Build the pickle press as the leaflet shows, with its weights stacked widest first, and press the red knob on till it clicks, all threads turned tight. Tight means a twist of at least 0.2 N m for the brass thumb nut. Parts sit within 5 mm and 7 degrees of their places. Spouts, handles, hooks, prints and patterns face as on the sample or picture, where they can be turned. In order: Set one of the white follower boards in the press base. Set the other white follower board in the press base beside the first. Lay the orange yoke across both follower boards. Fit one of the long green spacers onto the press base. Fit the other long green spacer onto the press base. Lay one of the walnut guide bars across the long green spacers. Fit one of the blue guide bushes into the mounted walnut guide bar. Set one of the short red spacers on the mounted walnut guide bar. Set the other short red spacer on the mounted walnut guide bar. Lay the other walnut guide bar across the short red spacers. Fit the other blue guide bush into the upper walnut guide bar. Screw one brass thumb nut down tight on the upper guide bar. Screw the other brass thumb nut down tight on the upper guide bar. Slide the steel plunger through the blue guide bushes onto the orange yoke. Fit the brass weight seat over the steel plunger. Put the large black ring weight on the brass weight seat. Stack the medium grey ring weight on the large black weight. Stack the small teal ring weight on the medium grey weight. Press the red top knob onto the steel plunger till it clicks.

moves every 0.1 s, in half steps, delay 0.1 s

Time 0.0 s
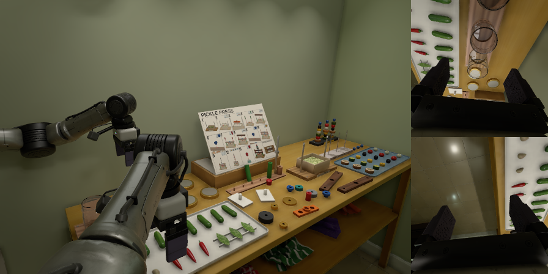C518 R479588356500600500445500584094e465552276 L433585450500600500445500584094e358570455

hold
R500498500 L500498500
R500492500e500492500 L500492500e500492500
R500482500e500482500 L500482500e500482500
R500474500e500474500 L500474500e500474500
R500468500e500466500 L500468500e500466500
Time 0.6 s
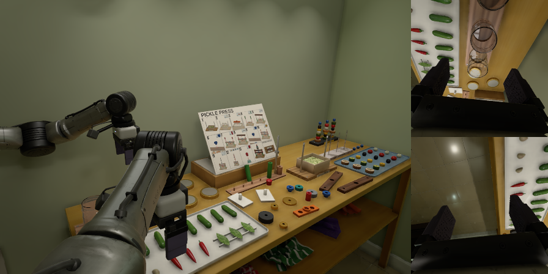C518 R479586356500600500445500584094e465549276 L433582450500600500445500584094e358566455

R500460500e500460500 L500460500e500460500
R500454500e500456500 L500454500e502456499
R500448500e501454502 L500448500e502452499
R500448500e501454502 L500450500e502452499
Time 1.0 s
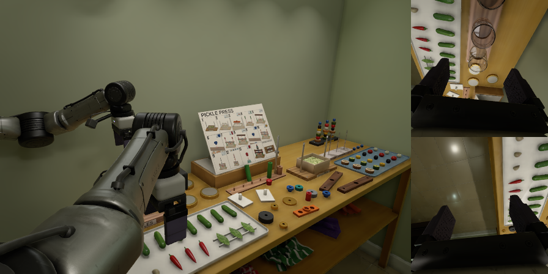C518 R479576356500600500445500584094e465539276 L433572450500600500445500584094e358557455

R500452500e500454500 L500452500e502454499
R500456500e500454500 L500454500e500454500
R500456500e500454500 L500456500e500454500
R500456500e500456500 L501458502e500456500
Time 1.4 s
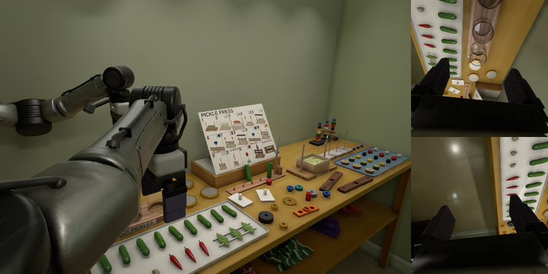C518 R479565356500600500445500584094e465529276 L433561450500600500445500584094e358546455

R500456500e500456500 L500458500e500456500
R500456500e500456500 L500456500e500456500
R500456500e500456500 L500454500e500456500
R500456500e500456500 L500454500e500456500
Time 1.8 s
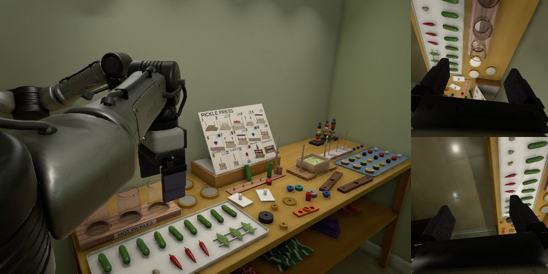C518 R479555356500600500445500584094e465519276 L433552450500600500445500584094e358537455

R500460500e500458500 L500458500e500458500
R500458500e500458500 L500460500e500458500
R500456500e500458500 L500458500e500458500
R500460500e500458500 L500460500e500458500
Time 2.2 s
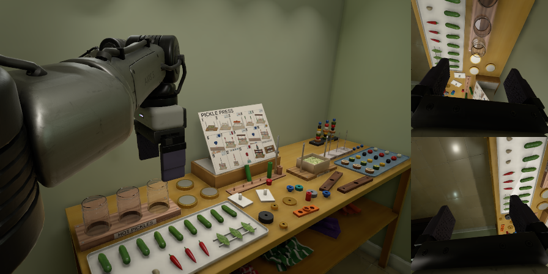C518 R479546356500600500445500584094e465510276 L433542450500600500445500584094e358527455

R500460500e500458500 L500460500e500458500
R500460500e500458500 L500458500e500458500
R500458500e500460500 L500458500e500458500
R500458500e500458500 L500458500e500458500
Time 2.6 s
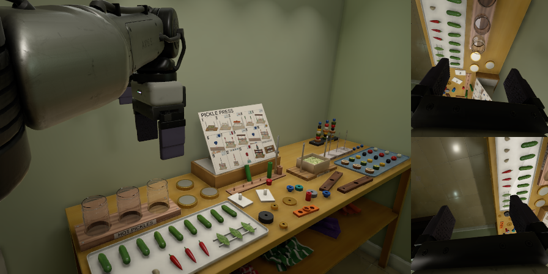C518 R479537356500600500445500584094e465500276 L433533450500600500445500584094e358518455

R500456500e500456500 L500458500e500458500
R500458500e500458500 L500458500e500458500
R500458500e500458500 L500458500e500458500
R500458500e500458500 L500458500e500458500
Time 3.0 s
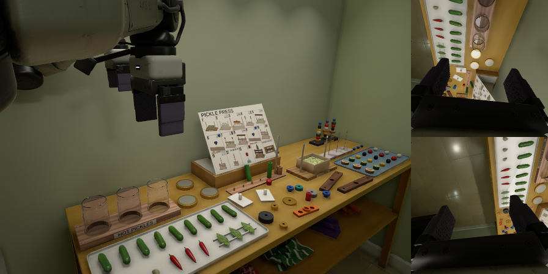C518 R479527356500600500445500584094e465491276 L433524450500600500445500584094e358508455

R500458500e500458500 L500458500e500458500
R500462500e500460500 L500462500e500460500
R500470500e500464500 L500470500e498464501
R500480500e500472500 L500480500e498474499
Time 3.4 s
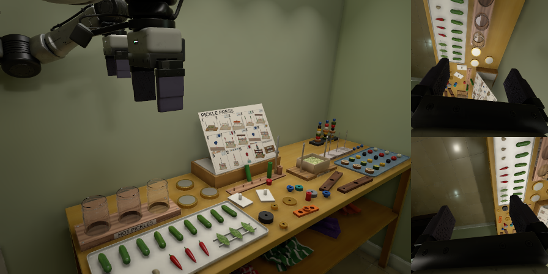C518 R479519356500600500445500584094e465482276 L433515450500600500445500584094e358500455

R500488500 L500486500e499486498
Le500494500
hold
R500498500
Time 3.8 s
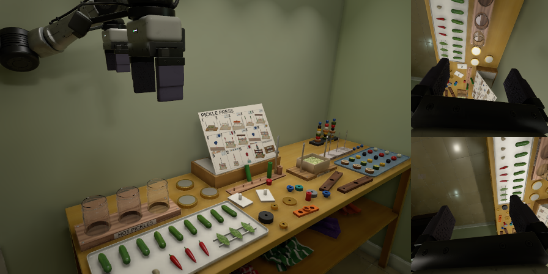C518 R479517356500600500445500584094e465480276 L433513450500600500445500584094e358498455

hold
hold
L500500500
L499502498
L497508497498500501500
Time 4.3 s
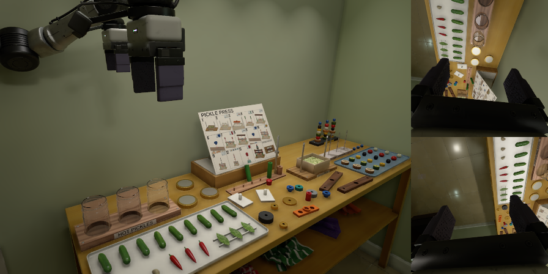C518 R479517356500600500445500584094e465480276 L433513450500600500445500584094e358498455

L496516493
L494524487496498501500
L491532484494498500500e491532492
L488540481492498500500e488540489
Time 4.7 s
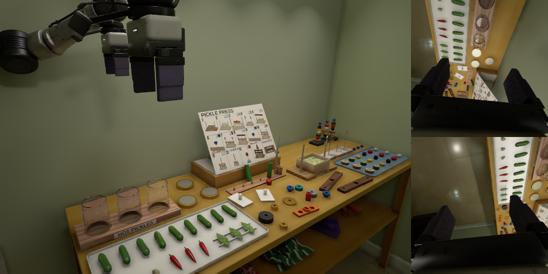C518 R479516356500600500445500584094e465480276 L432517448500600498444502583094e356502454

L484548475490498503500e484544488
L481552472490498501500e481548487
L476558469488496501500e475554485
L471564465486496502500e472556481
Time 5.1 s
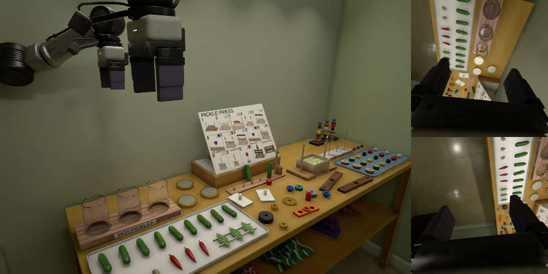C518 R479516356500600500445500584094e465480276 L428528442499600490443507582094e352513451

L468566462486494502500e466560477
L463568459486492502500e463564473
L458570456485492505500e456566471
L451572454483492505500e450566467
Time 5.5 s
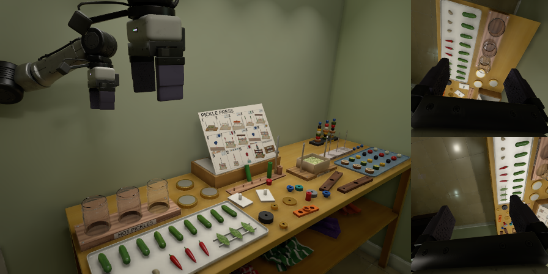C518 R479517356500600500445500584094e465480276 L421543433498598479439515578094e344527445

L447570453482490503500e443566463
L442568452483488505500e437564458
L437566450483486505500e434562455
L433564449483484505500e428558453
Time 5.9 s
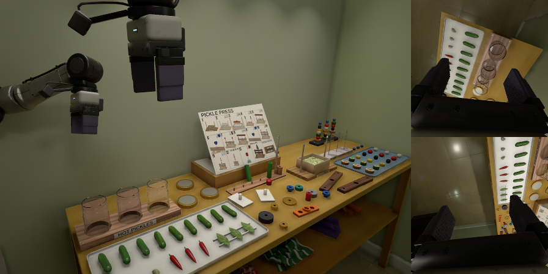C518 R479516356500600500445500584094e465480276 L409558423497594466432523570094e330541436

L427560451483484507500e423552450
L423554452484482509500e420546447
L421550451486482508500e416542443
L417546452486480508500e414534442
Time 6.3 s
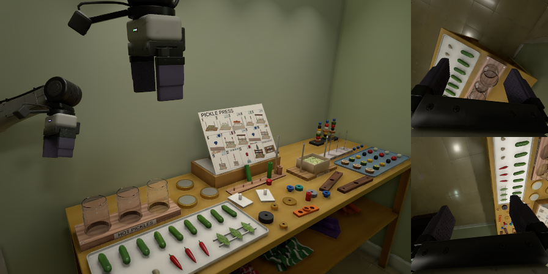C518 R479516356500600500445500584094e465480276 L392571412497589454422527557094e312552424

L415540454486480510500e412526443
L414534457489480512500e412518443
L415530459491480511500e412512443
L413526461491480511500e412504443
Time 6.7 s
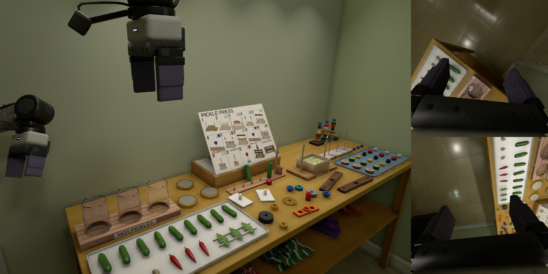C518 R479516356500600500445500584094e465480276 L373580402499584446412525541094e292556412

L414520463491480513500e415496444
L416514464493480512500e420490447
L421510465493482512500e422486448
L422506469496482514500e428482453
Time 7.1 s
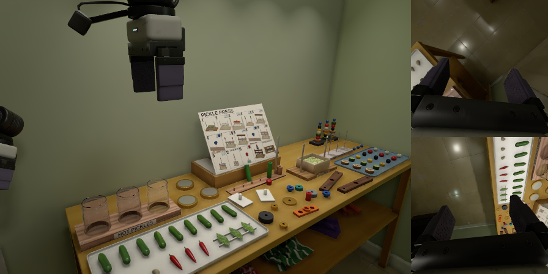C518 R479516356500600500445500584094e465480276 L355584394500581441405519526094e274554399

L427502472496484514500e433478455
L432498474498484513500e437474458
L437496477497486511500e443472463
L442496480499488511500e446472466
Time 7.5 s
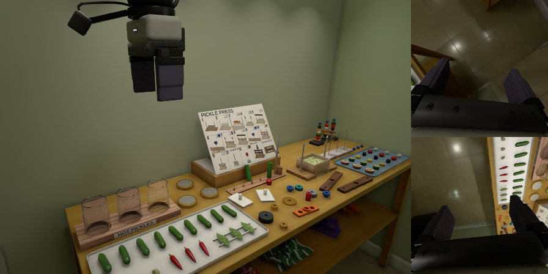C518 R479516356500600500445500584094e465480276 L339584388500579439401510513094e259549390

L447494482499490511500e454474470
L453492483498490509500
L461492487500492508500
L466494489500494508500
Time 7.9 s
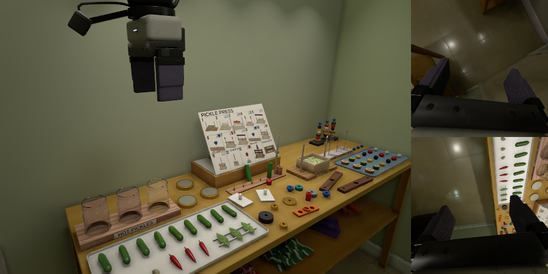C518 R479516356500600500445500584094e465480276 L327582384499579438400503505094e250543384

L472494491500494506500
L479494494499496504500
L486496496501498502500
L493500498501498502500
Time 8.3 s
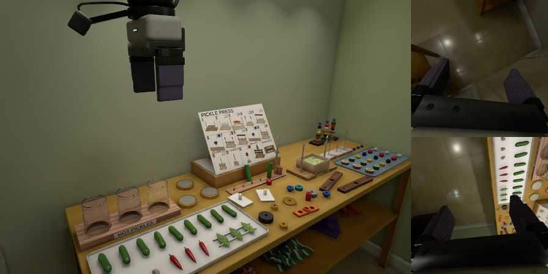C518 R479516356500600500445500584094e465480276 L322581382498579438400499501094e246540382

L498500499
hold
hold
hold
R482506497499496502500
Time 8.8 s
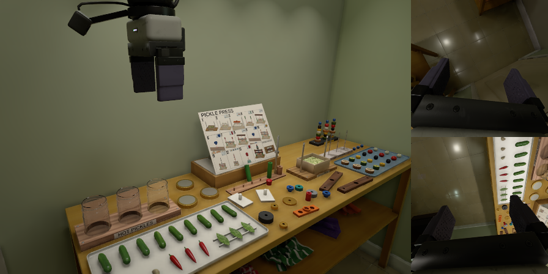C518 R479516356500600500445500584094e465480276 L321581382498579438400498500094e246539382

R463516494497490503500
R443528490495482506500
R425536487494476508500
R414542486494474508500
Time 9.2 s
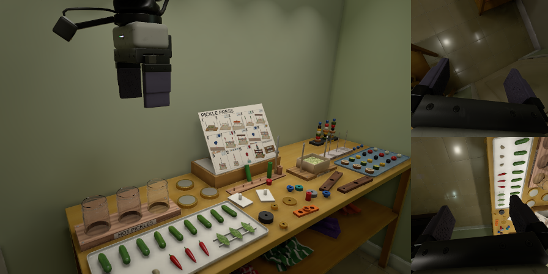C518 R469521354497600497437500578094e464484274 L321581382498579438400498500094e246539382

R410544485492474509500
R410546485492474509500
R410550485492474507500
R412552484492474507500e495526512
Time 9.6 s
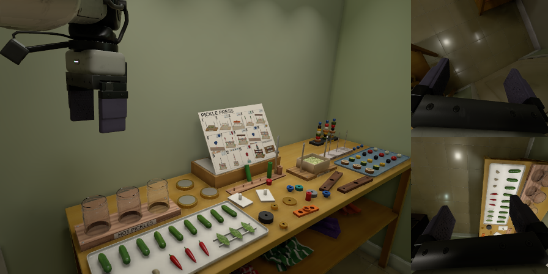C518 R449531351492599490423500563094e463490275 L321581382498579438400498500094e246539382

R414552484490474507500
R416554485490474507500
R414556486492476507500
R416556485491476505500
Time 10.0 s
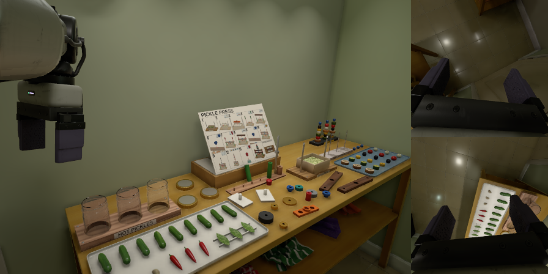C518 R430543348491598482412500547094e461498280 L321581382498579438400498500094e246539382

R418558485491476505500
R421560486491476505500
R421560486490476503500
R421560486490476503500
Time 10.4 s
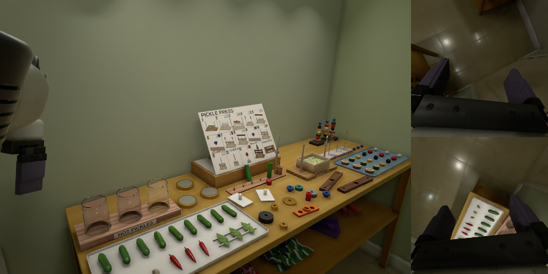C518 R412556344492596473405500530094e457508288 L321581382498579438400498500094e246539382

R421562488490476503500
R425564487490476503500
R425564487490478503500e464546546
R430562488492480500500
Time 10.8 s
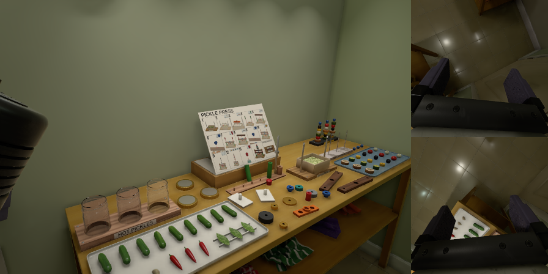C518 R395570342496593465401500512094e449519298 L321581382498579439400498500094e246539382

R436556490492480500500
R452544491494484500500
R469528495496490501500
R486514496
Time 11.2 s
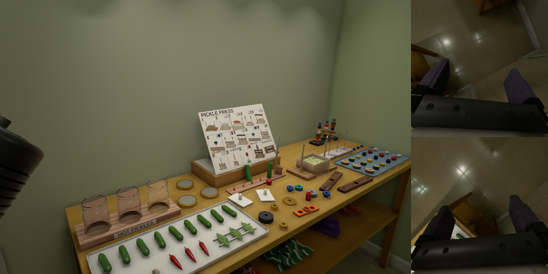C518 R383581339501591459400500498094e442527305 L321581382498579439400498500094e246539382

hold
hold
hold
hold
B502500501
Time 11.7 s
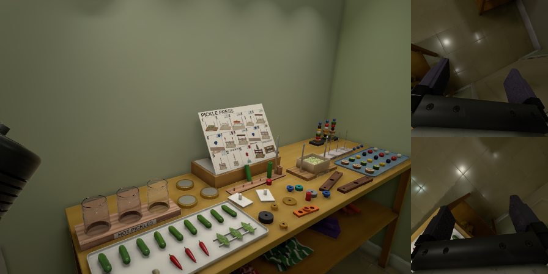C518 R382582339501591459400500498094e442527304 L321581382498579438400498500094e246539382

B505500503
B510500506
B514500509
B517500511
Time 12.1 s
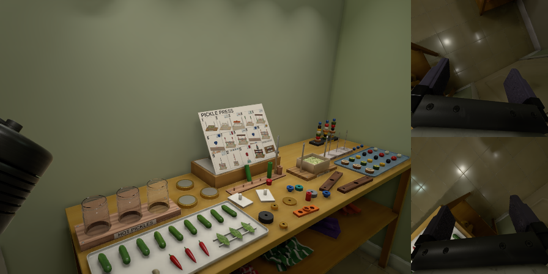C518 R385582342501591459400500496094e446527308 L324581384499579438400498499094e248539382

B521500514
B525500516
B529500518
B533499520
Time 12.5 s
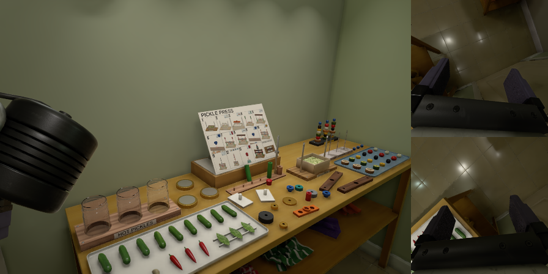C518 R393582350503591459400500491094e455527320 L330581389502579438400498494094e254539384

B537498522
B540497525
B543496527
R500500500 B547496528
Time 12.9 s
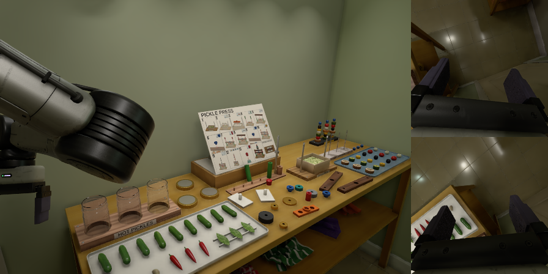C518 R406582364506591459401500484094e471527338 L340581398507579439401498486094e265539387

B551494530
B554492532
B556491533
B558488534
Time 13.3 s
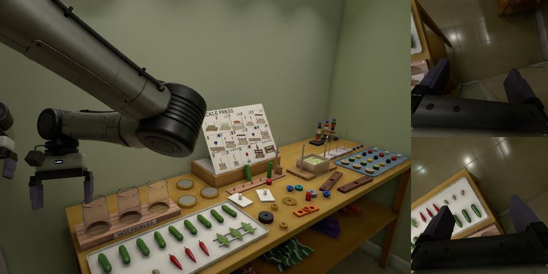C518 R423582382510591460403500474094e490527362 L355581410513579440403498477094e281539391

B561486536
B564484538
B566482539
B566480539
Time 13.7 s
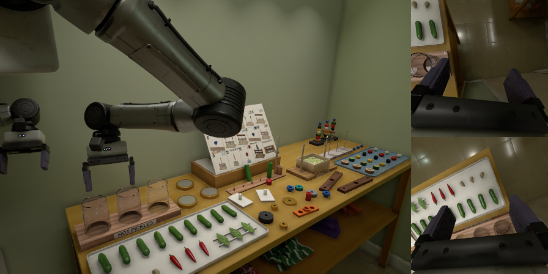C518 R444582403515591462407500463094e513527392 L373581423520579442406498466094e302539396

B567476540
B567474540
B568472540
B567470541
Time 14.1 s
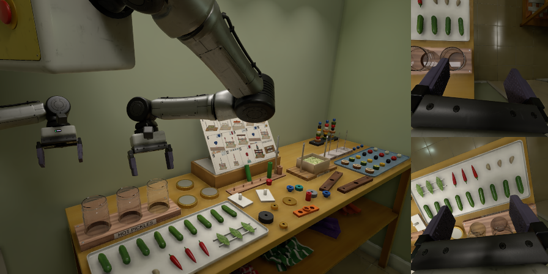C518 R466582426519591464412500452094e536527423 L393581437527579445411498454094e326539402

B566467542
B565465541
B564463541
B562461541
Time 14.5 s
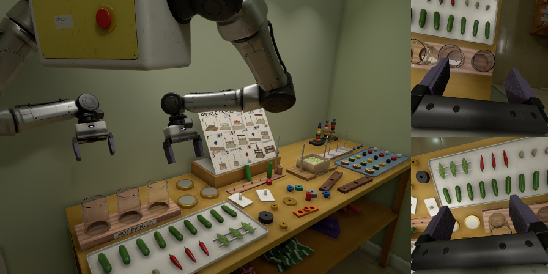C518 R489582449524591467419500441094e558527455 L415581451534579448418498443094e353539407

B560461540
B558460539
B555458539
B552458538
